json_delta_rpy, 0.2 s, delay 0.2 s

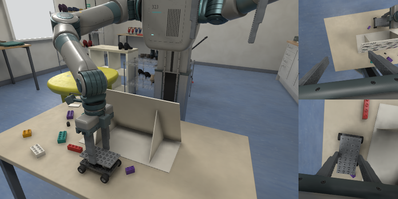R 675 -31 817, 1 0 -100, -100 0 -1, 63. L 551 286 1215, 0 0 -100, 0 -100 0, 128. Base. Camera 1050 301 1249, -84 -34 -42, -39 92 3

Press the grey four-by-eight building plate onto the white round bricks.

{"right": {"position": {"x": 0.4, "y": 0.2, "z": 0.1}, "grip": 0.36}, "left": {"position": {"x": 0.1, "y": 1.0, "z": -0.3}}}
